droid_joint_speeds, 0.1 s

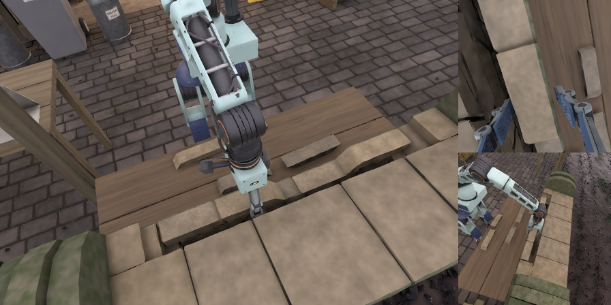R joints 26 51 28 73 -24 61 -86, 631 -105 287, 2 0 -100, -100 0 -2, 72. Torso joints 425. Base. Camera 918 -203 919, -57 13 -81, 36 93 -10

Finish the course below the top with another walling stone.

[0.01, -0.08, 0.03, -0.03, 0.03, 0.11, -0.02, 0.48, 0.001, 0.000, 0.000, 0.00]
